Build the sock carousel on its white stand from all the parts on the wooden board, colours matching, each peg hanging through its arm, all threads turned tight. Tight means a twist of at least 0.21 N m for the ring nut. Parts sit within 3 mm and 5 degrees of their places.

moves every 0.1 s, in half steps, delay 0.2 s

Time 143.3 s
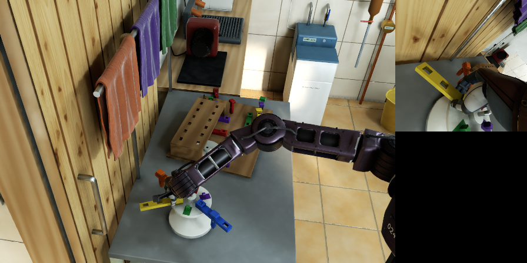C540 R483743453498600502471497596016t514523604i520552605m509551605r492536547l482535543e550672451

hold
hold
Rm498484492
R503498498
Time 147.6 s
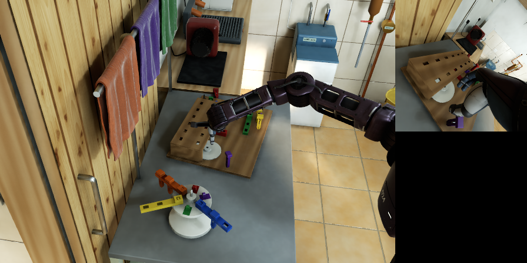C540 R518737524499600502507498600039t513514605i520565605m505565605r492534556l482533550e580668498

hold
hold
hold
hold
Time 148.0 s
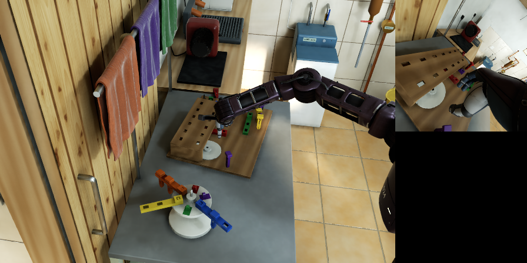C540 R523736530499600503510497599039t513514605i520565605m505565605r492534556l482533550e585668504

hold
hold
hold
R515500512500486500500
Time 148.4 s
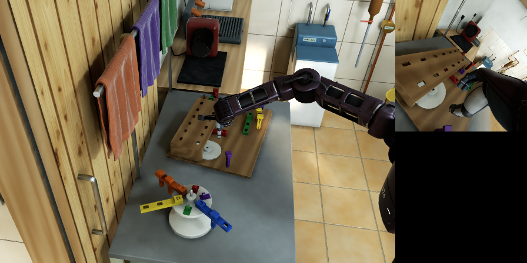C540 R523737530499600503510497599039t513514605i520565605m505565605r492534556l482533550e585668504

R533500529500472500500
R554502551500454500500
R566504563497442499500
R572504568497434499500e620508578
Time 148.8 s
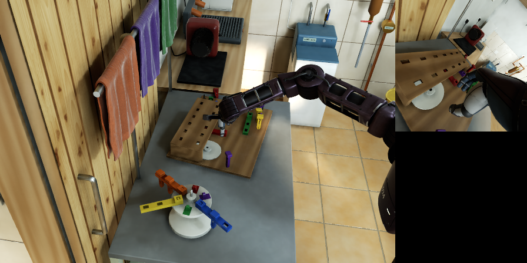C540 R527737534499600503498497600039t513514605i520565605m505565605r492534556l482533550e589667508

R574504569500432500500e631520568
R575502573500430500500
R577504572499430498500
R573504570499432498500
